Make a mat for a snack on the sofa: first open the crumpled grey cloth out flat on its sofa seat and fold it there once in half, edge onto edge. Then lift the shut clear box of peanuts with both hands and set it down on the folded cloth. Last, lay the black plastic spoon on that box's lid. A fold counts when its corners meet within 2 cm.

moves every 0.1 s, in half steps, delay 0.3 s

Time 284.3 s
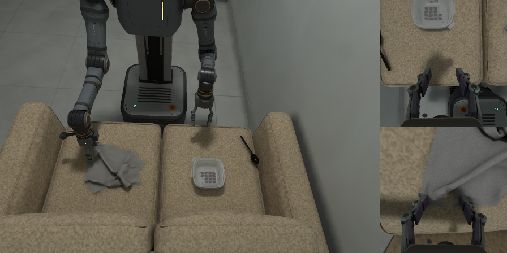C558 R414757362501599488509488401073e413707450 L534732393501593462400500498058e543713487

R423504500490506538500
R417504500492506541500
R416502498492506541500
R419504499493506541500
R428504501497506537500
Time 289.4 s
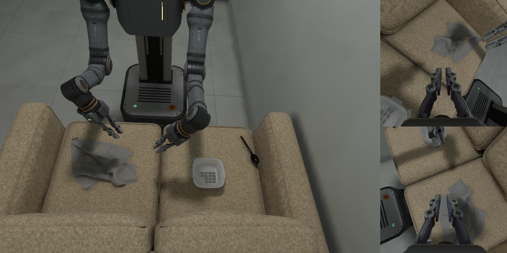C558 R447713363550584478460500408014e417705446 L487715348442580489443470577009e521693433

L419488459470526494500
L450492473480516497500
hold
hold
hold
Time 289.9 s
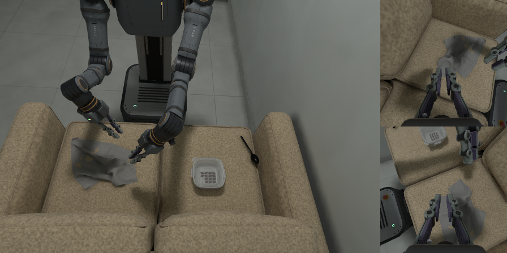C558 R447713363550584478460500408014e417705446 L466712336442580482464495593009e510681425

hold
hold
R500502500 L499502503
R500510500e501512497 L499510503e501510497
R501526502e501526497 L501526502e501524497
R501544502e502544499 L501544502e501540497
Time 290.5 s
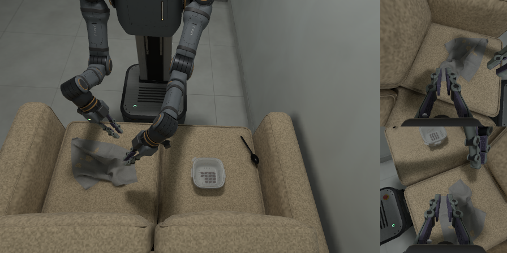C558 R447713363550584478460500408014e417705446 L463711334442579480467500595009e508680425

R501560502e501554502 L501560502e502552499
R501564502e501558502 L501564502e502556499
R501564502e501560502 L501564504e502558499
R501560502e500558500 L501558502e501556497
R501558502e499558498 L501556502e501556497
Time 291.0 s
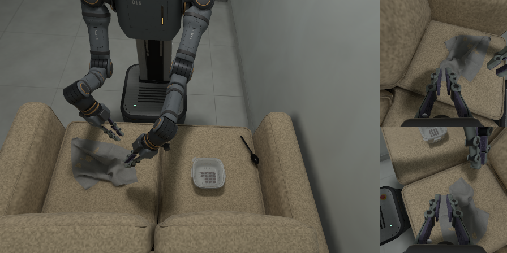C558 R447720363550584478460500408014e417710447 L463718334442579480467500595009e508685425

R500556500e501558497 L501556502e501556497
R500556500e501558497 L501556502e501556497
R500558500e501558497 L501558502e501556497
R501558502e499558498 L501558502e501556497
R501556502e501558497 L501556502e501556497
